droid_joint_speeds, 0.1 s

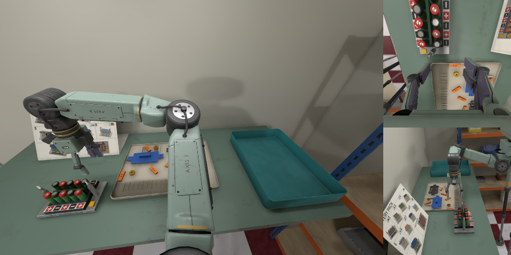R joints 10 109 -81 95 -71 96 -1, 617 332 161, 1 0 -100, 100 -2 1, 73. Torso joints 614. Base. Camera 243 -11 560, 81 -10 -58, -12 -99 0

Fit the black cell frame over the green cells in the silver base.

[0.55, -0.10, 0.05, 0.23, -0.07, -0.02, -0.33, 0.25, 0.000, 0.000, 0.000, 0.00]
